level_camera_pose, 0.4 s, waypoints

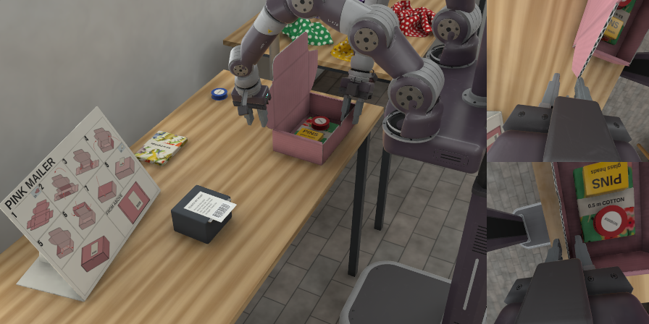R 283 1023 1572, -21 91 -35, -85 0 52, 28. L -6 917 1422, 15 96 23, 92 -5 -39, 32. Base. Camera 1076, -3 60 80, 100 5 0
R571756643479591465415500552028 L498729605515596523592495461032 B500500500

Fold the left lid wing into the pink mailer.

R571757643478591465415499553000 L506729614514594532597482513026
